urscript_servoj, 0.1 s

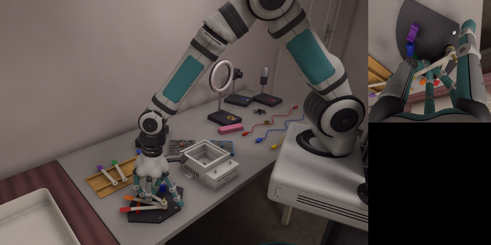R joints -28 31 113 9 31 -60, 497 252 37, 3 11 -99, 17 98 11, 7, tips 0 -12 146, 95 -31 143, 6 10 146, -7 9 146, -89 -29 145. Torso joints 608. Base. Camera 119 756 611, 41 -79 -46, -89 -46 0
servoj([-0.4813, 0.5491, 1.9796, 0.1593, 0.5357, -1.0520])
rq_move(243)
set_thumb([0.000, -0.012, 0.146])
set_index([0.095, -0.031, 0.143])
set_middle([0.006, 0.010, 0.146])
set_ring([-0.007, 0.009, 0.146])
set_little([-0.089, -0.029, 0.145])
set_torso([0.608])
set_base([0.000, 0.000, 0.0000])

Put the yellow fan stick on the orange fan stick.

servoj([-0.4421, 0.5424, 2.0209, 0.3539, 0.4719, -1.2636])
rq_move(255)
set_thumb([0.000, -0.005, 0.141])
set_index([0.097, -0.032, 0.141])
set_middle([0.004, 0.004, 0.143])
set_ring([-0.004, 0.003, 0.142])
set_little([-0.090, -0.029, 0.144])
set_base([0.000, 0.000, 0.0001])
